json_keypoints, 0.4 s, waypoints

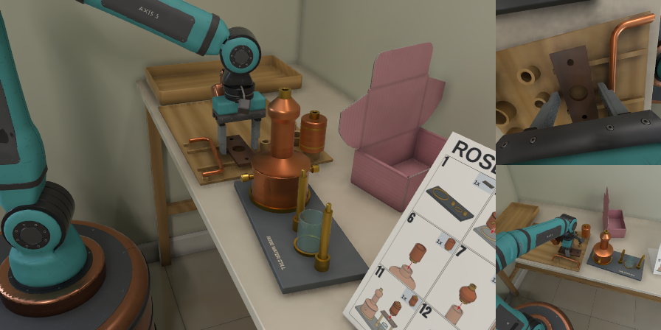R 535 -56 30, 0 0 -100, -99 -14 0, 66. Camera 324 -1004 531, 21 84 -49, 97 -23 2
{"arm": {"points": [534.2, -55.4, 150.5, 577.5, -49.7, 30.6, 491.8, -61.4, 30.3]}}

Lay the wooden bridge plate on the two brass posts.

{"arm": {"points": [534.2, -55.8, 145.8, 557.7, -52.8, 25.9, 511.7, -59.1, 25.7]}}
